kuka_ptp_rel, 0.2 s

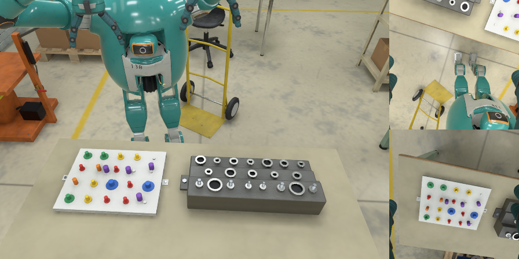R joints 112 63 -47 111 123 -115 -5, 339 -147 408, 1 0 -100, 0 100 0, 126, tips 0 -75 146, 12 74 147, -12 74 147. L joints 137 54 -84 61 -60 116 -48, 485 178 501, 1 0 -100, 0 -100 0, 126, tips 0 75 145, 12 -74 147, -12 -74 147. Torso joints 466. Base. Camera 1232 -14 830, -71 14 -69, 19 98 0

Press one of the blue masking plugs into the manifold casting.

R: PTP_REL {A1 0.83, A2 0.07, A3 -0.05, A4 -0.43, A5 0.30, A6 -0.20, A7 0.01}
L: PTP_REL {A1 0.86, A2 -0.54, A3 -0.50, A4 -1.42, A5 0.04, A6 0.51, A7 -0.67}
SET_torso({t1 -3.2})
